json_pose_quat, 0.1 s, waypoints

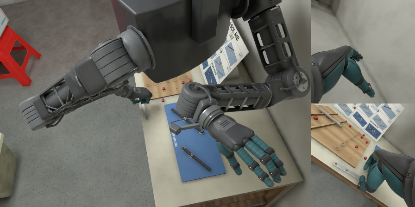R -183 -116 36, 0 0 -100, 36 93 0, 11, tips 17 28 106, 18 65 107, 6 43 75, -10 40 66. L 446 -154 505, 84 0 -55, -55 0 -84, 96, tips 15 12 123, 21 -106 124, 4 -106 125, -13 -107 122. Base. Camera 507 -376 1048, -52 25 -82, 56 82 -11
{"right": {"position": [-0.183, -0.116, 0.036], "rotation": [0.000, 0.181, 0.984, 0.000], "gripper": 0.011, "thumb": [0.017, 0.028, 0.106], "index": [0.018, 0.065, 0.107], "middle": [0.006, 0.043, 0.075], "ring": [-0.010, 0.040, 0.066]}, "left": {"position": [0.446, -0.154, 0.505], "rotation": [0.335, -0.620, 0.624, -0.337], "gripper": 0.096, "thumb": [0.015, 0.012, 0.123], "index": [0.021, -0.106, 0.124], "middle": [0.004, -0.106, 0.125], "ring": [-0.013, -0.107, 0.122]}, "base": [0.000, 0.000, 0.000]}

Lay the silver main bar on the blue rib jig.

{"right": {"position": [-0.183, -0.116, 0.034], "thumb": [0.017, 0.028, 0.107], "index": [0.017, 0.065, 0.107], "ring": [-0.010, 0.040, 0.067]}, "left": {"position": [0.446, -0.154, 0.506], "rotation": [0.333, -0.623, 0.623, -0.335]}}
